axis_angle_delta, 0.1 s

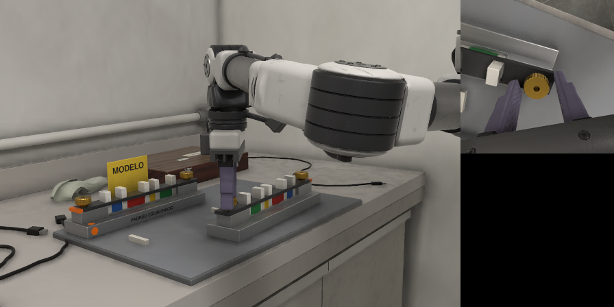R 591 222 81, 1 1 -100, -64 77 0, 39. Camera -52 834 317, 71 -68 -18, -69 -72 -2

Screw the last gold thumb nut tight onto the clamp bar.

position: 0.0 0.0 -0.1; rotation: -0.02 -0.01 1.00 29.5
